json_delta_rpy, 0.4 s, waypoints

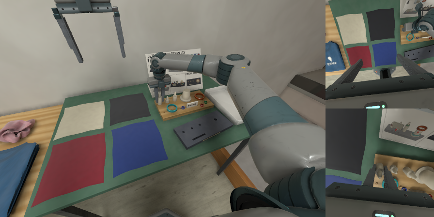R 726 -226 57, 0 0 -100, 1 -100 0, 27. L 612 16 410, 0 0 -100, 0 -100 0, 128. Base. Head -20 43. Camera 134 -30 566, 68 -25 -69, -34 -94 0

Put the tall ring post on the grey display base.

{"right": {"position": {"x": -5.2, "y": -3.5, "z": 50.8}, "grip": 0.17}, "left": {"position": {"x": 0.1, "y": 0.0, "z": 0.0}}}
